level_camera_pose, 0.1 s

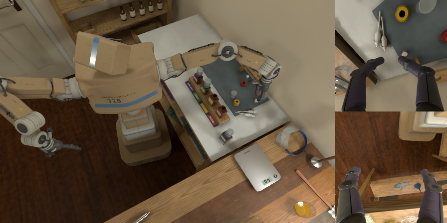R -543 960 233, 0 100 0, 97 0 25, 126, tips 0 -74 146, 0 74 147. L 537 1004 582, 8 99 -14, 4 14 99, 29, tips 0 23 146, 0 -22 147. Base. Camera 1145, -1 90 43, 100 1 0
R364740308500600500597500525126t500500500i500500500 L634751395508599486504514599029t500500500i500500500 B500500500

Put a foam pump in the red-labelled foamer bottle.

L634751396508599486504514599029 B529507500
